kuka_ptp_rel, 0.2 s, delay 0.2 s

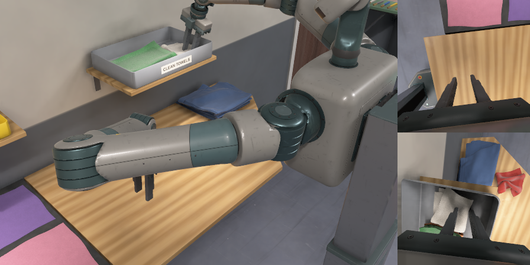R joints 105 29 -99 74 -90 78 -45, 798 -210 381, 31 0 -95, -95 0 -31, 34. L joints 96 63 -118 127 74 -69 -23, 472 337 152, 7 0 -100, 100 0 7, 42. Torso joints 807. Base. Camera -296 901 1015, 57 -61 -56, -73 -68 0

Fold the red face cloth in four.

R: PTP_REL {A1 1.96, A2 1.07, A3 0.47, A4 2.46, A5 -0.21, A6 0.59, A7 1.39}
R: GRIP(40.4)
